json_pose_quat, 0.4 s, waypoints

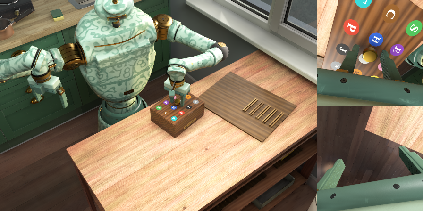R 361 -392 330, -1 1 -100, 74 67 0, 110. L 428 140 117, -1 1 -100, -86 -51 0, 44. Base. Camera 1412 -432 1237, -64 31 -71, 47 88 -4
{"right": {"position": [0.361, -0.392, 0.330], "rotation": [0.004, -0.407, -0.913, -0.001], "gripper": 0.110}, "left": {"position": [0.428, 0.140, 0.117], "rotation": [0.003, -0.869, 0.495, 0.008], "gripper": 0.044}, "base": [0.000, 0.000, 0.000]}

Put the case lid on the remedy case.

{"right": {"position": [0.362, -0.393, 0.329]}, "left": {"position": [0.422, 0.141, 0.180], "rotation": [0.001, -0.869, 0.495, 0.004]}}
